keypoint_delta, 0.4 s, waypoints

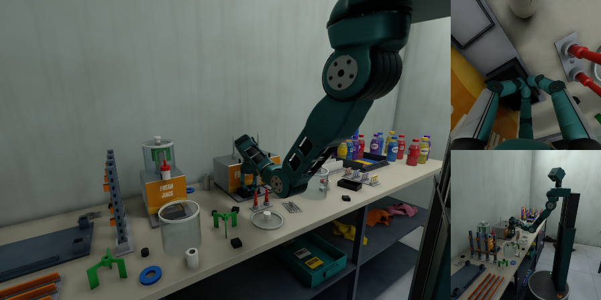R 104 418 878, -1 100 -2, -53 -2 -85, 0, tips 0 -7 151, 9 5 153, -6 3 151. Base. Camera 452, -1 24 97, 100 4 0

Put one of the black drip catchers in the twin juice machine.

R500499500502501504497501496t500499500i501500500m499500500 B500500500
